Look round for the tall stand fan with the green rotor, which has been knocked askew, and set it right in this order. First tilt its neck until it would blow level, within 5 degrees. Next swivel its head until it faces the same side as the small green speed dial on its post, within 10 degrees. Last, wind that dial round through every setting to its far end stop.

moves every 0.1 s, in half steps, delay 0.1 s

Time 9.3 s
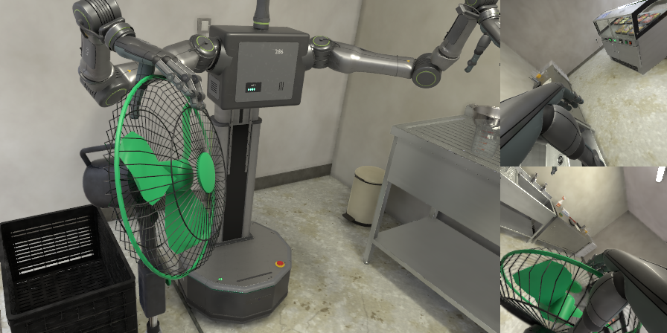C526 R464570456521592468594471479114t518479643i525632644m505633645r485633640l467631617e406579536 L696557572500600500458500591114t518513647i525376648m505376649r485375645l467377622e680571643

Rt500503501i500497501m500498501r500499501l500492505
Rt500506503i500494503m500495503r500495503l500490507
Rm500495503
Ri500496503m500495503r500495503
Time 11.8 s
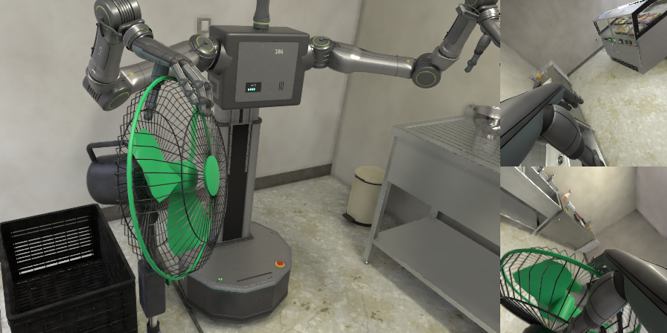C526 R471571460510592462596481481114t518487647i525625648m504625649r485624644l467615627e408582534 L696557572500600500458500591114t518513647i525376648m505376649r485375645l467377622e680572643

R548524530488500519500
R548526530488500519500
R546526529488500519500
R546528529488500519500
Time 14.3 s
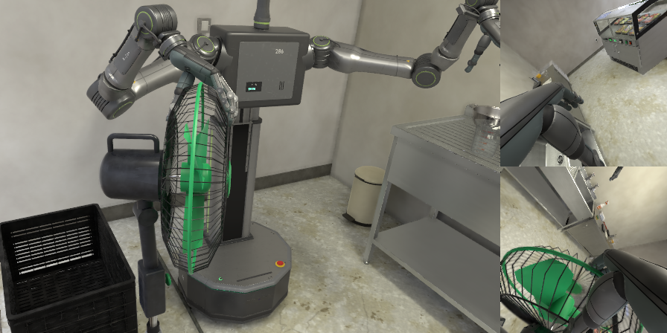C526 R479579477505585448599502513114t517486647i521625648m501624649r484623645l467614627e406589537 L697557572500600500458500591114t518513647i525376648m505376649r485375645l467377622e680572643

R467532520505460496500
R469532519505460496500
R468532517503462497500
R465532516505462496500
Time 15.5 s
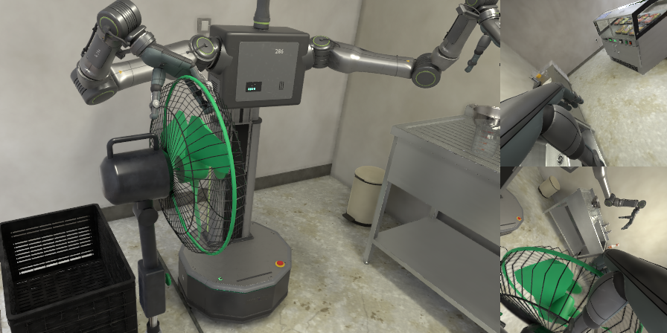C526 R467579486527585455584502554114t517487647i520625648m501624649r484623645l467614627e394582544 L697557572500600500458500591114t518513647i525376648m505376649r485375645l467377622e680572643

hold
hold
hold
R493522498506492498500
R494514502504496499500t501537505i503479505m503487501r501496501l500501500
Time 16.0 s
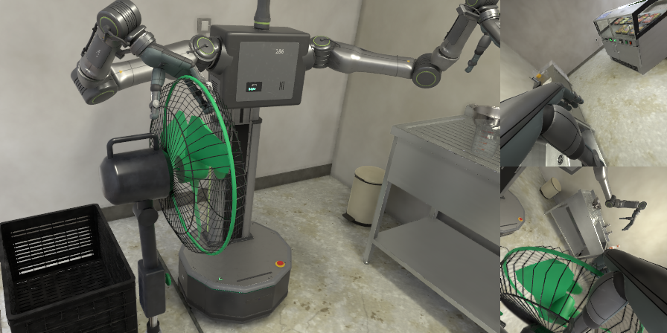C526 R467579486526586455584502553114t517487647i520625648m501624649r484623645l467614627e394582544 L697557572500600500457500591114t518513647i525376648m505376649r485375645l467377622e680572643

R497506503504500499500t500512503i501493502m501496500r500499500
R496498506503502497500t501500500i499500500m499500500r499500500
R495490510t501499500i500500499m500500501
R493478515501500497500t502499500i500500499m500500501r500500501l500501500
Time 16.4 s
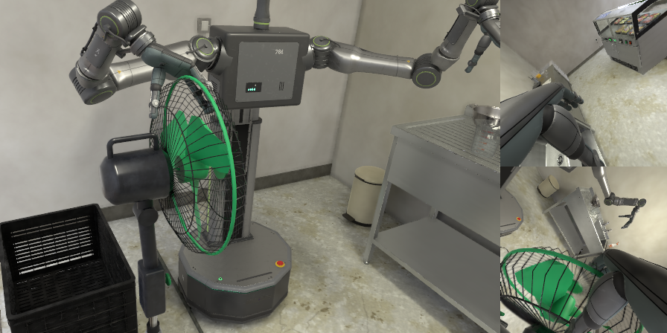C526 R467579486525586456586501551114t516485646i519627647m500626648r483625645l467615626e393581545 L696557571500600500458500591114t518513647i525376648m505376649r485375645l467377622e680572643

R487462524i500500499m501500500r500501500
R483444531t501509502i505498501m505496500r502500500l500505498
R480428539502502499500t501525505i505490504m504492501r502497500
R480414541t501540505i504481505m503488501r502495501
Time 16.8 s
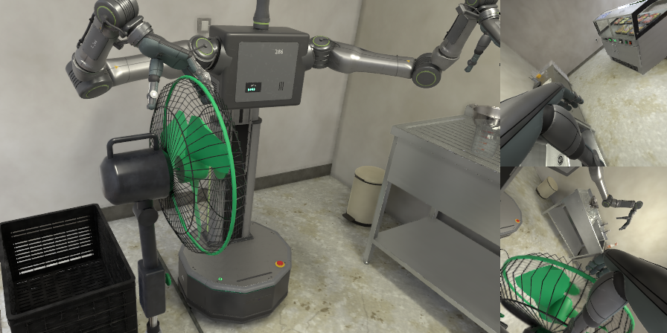C526 R464571490526586456586501551112t518494648i523624647m504623649r485624645l467619625e390576547 L696557572500600500458500591114t518513647i525376648m505376649r485375645l467377622e680571643

R491404522499504496500t500499500i502504499m501499500r500499500l500500501
R506402494495504491500i501507498m500500499r500498499l500496502
R531410455491506486500t499480497i500507499m500498500r500495499l500495503
R552424423488508483500i500495501m500492500r500491500l500494503
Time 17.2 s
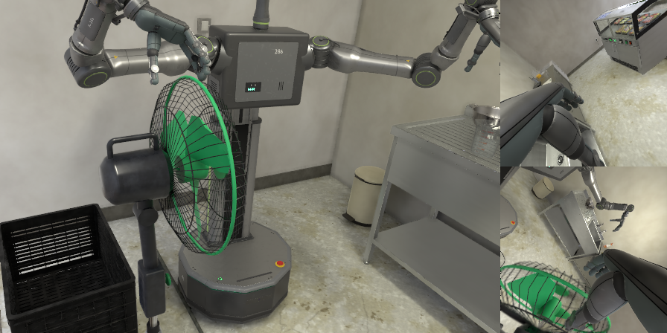C526 R465556490528584454587498549108t518495649i525623648m505618649r485620645l467615626e394569543 L696557572500600500457500591114t518513647i525376648m505376649r485375645l467377622e680571643

R569438404488508485500i500492501m500490500r500490500l500494503
R579446399487510487500t500498499i500491500m500489499r500490500l500492503
R588454400489510493500i500491500m500489500r500489500l500490502
R596460404490512497500i500490500m500489500r500489500l500491501
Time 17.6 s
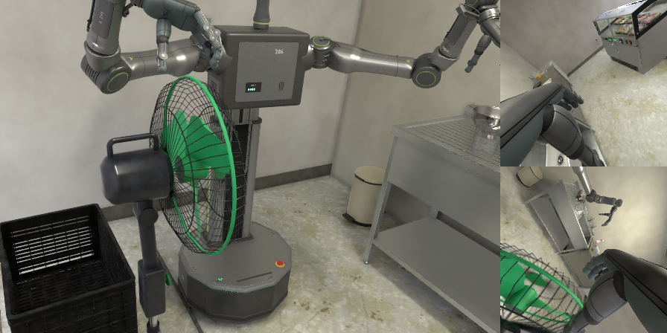C526 R477546473532579448589494545100t518491648i525612649m505605649r485607645l468604631e413568531 L696557571500600500458500591114t518513647i525376648m505376649r485375645l467377622e680572643

R606472408492512503500i500490500m500489500r500489500l500492499
R614486414494514508500i500490500m500489500r500489500
R623504422495514516500i500489500m500495500r500495500l500500499
R628520428496516525500i500489500m500496500r500495500l500498500
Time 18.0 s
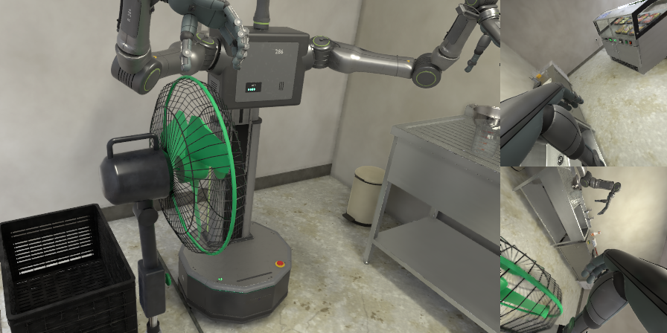C526 R494543458526579444592498539087t518490647i525599649m505592649r485594645l468596630e438563522 L696557572500600500458500591114t518513647i525376648m505376649r485375645l467377622e680571643

R627542439497516533500t500515503i500495500m500498500
R622562449497516539500t501533503i500490499m500493499
R611582460496516544500t500503500i500498500m500499500
R597598469497516546500t500495498m500501500
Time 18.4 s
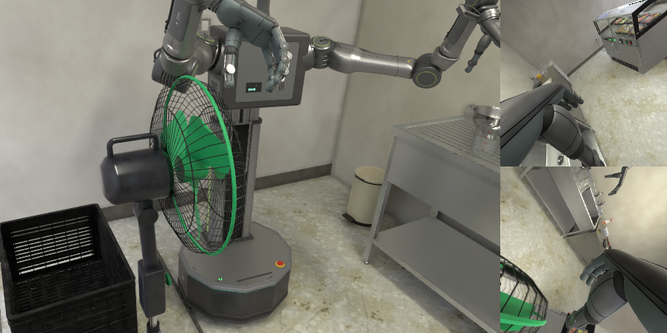C526 R513552448505582442594517531058t518512651i525588649m505587648r485592645l468594630e464561520 L697557572500600500458500591114t518513647i525376648m505376649r485375645l467377622e680571643

R581614478495516548500t500490498
R569626485495514548500t500503498
R554636492494512549500t500509499
R545642495495512546500t500510499
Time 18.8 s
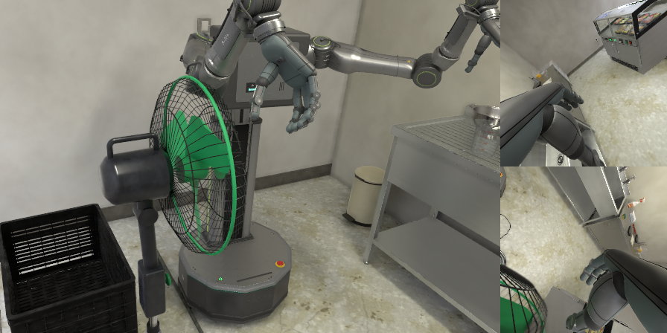C526 R525571445478578442588542523067t518506648i525591649m505590649r485592645l468594630e483569521 L697557572500600500458500591114t518513647i525376648m505376649r485375645l467377622e680571643

R532648502494510544500t500510500
R523650507493510541500
R515652514494508538500t500507500
R508650516493508536500t500506500
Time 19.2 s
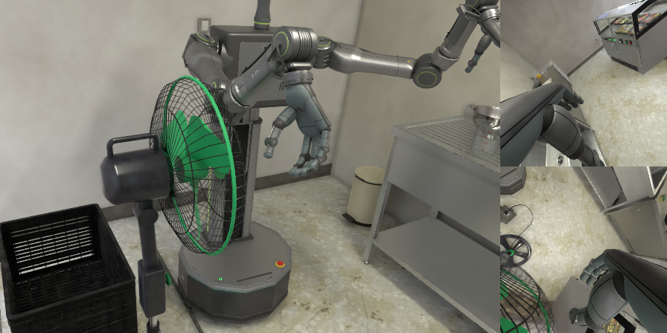C526 R529595445457569441577562516057t518516648i525591649m505590649r485592645l468594630e494585526 L697557572500600500458500591114t518513647i525376648m505376649r485375645l467377622e680571643

R501648521495508534500t500508500i500496500m500498500
R494648525494506532500t501520497i500489498m500495499
R487646530496506531500t500501500i500501500m500501500
R479644532495506529500
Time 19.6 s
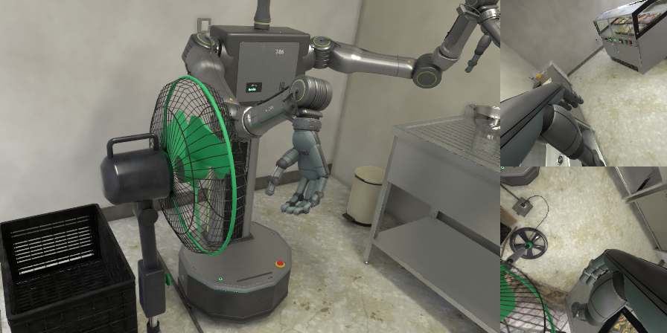C526 R528619448443557441564576512038t519530646i525584648m505587648r485592645l468594630e499603532 L697557572500600500458500591114t518513647i525376648m505376649r485375645l467377622e680571643

R472640535497506528500i500507501
R466638537496506527500
R459636540497506528500
R450634540497508528500
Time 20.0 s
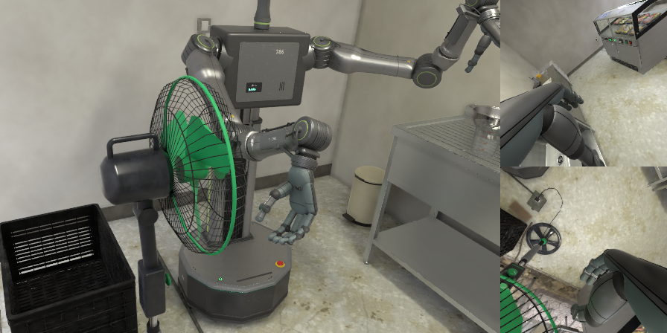C526 R523641454432546443551585508052t518521648i525591649m505591649r485592645l468594630e501621541 L697557572500600500458500591114t518513647i525376648m505376649r485375645l467377622e680571643

R440630542497508528500
R434626542499506528500
R423620539500506530500
R416614538500506532500
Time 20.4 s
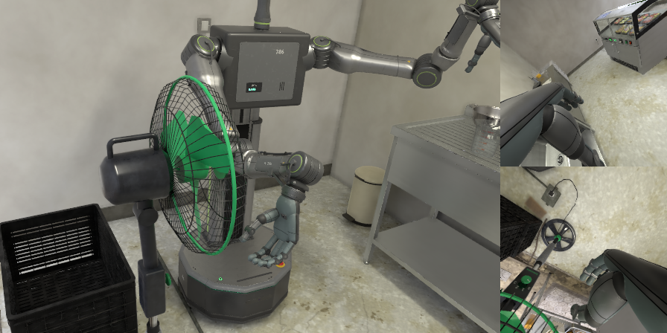C526 R513662461423534445537593505052t518521648i525591649m505591649r485592645l468594630e498635550 L697557572500600500458500591114t518513647i525376648m505376649r485375645l467377622e680571643

R406608534501506534500
R405598533500504532500
R427568523500502523500
hold
